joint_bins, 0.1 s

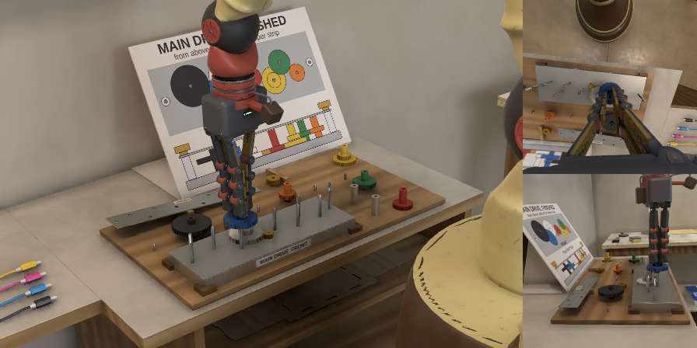R joints 6 12 33 101 0 33 2, 529 -54 122, 0 0 -100, 15 99 0, 11. Torso joints 267. Camera -222 885 732, 54 -72 -43, -81 -59 -3

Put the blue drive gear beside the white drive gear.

128 128 128 128 128 127 128 1 128
